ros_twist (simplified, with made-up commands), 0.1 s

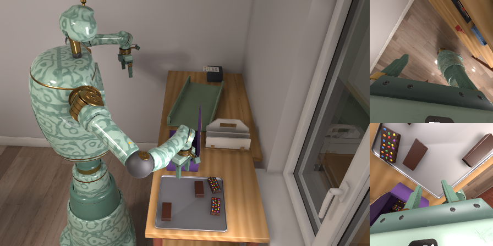R 400 -332 107, 0 0 -100, -83 -56 0, 50. L 303 468 219, 0 0 -100, 17 -98 0, 110. Base. Camera 46 -1289 1129, 28 76 -59, 95 -32 4

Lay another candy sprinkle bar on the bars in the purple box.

right_twist: {linear: {x: 0.179, y: -0.119, z: 0.002}, angular: {x: 0.04, y: -0.01, z: -0.91}}
right_gripper: {position: 0.050}
left_twist: {linear: {x: 0.000, y: 0.000, z: 0.000}, angular: {x: 0.00, y: 0.00, z: 0.00}}
left_gripper: {position: 0.110}
cmd_vel: {linear: {x: 0.000, y: 0.000}, angular: {z: 0.00}}
